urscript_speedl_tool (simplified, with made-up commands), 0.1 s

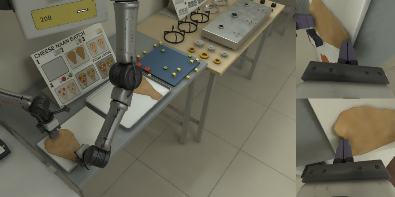R -423 1020 745, 10 99 -8, 77 -13 -62, 0. L -281 1026 632, -55 71 44, 56 70 -44, 0. Base. Camera 1065, 0 72 69, 100 -1 0

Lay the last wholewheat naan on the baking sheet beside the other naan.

right: speedl(in_tool([0.005, 0.122, -0.142, -0.30, -0.09, -0.01]), a=5)
right: rq_move(255)
left: speedl(in_tool([0.001, -0.154, -0.045, 0.00, 0.00, 0.00]), a=5)
left: rq_move(254)
set_base([0.000, 0.000, 0.00])
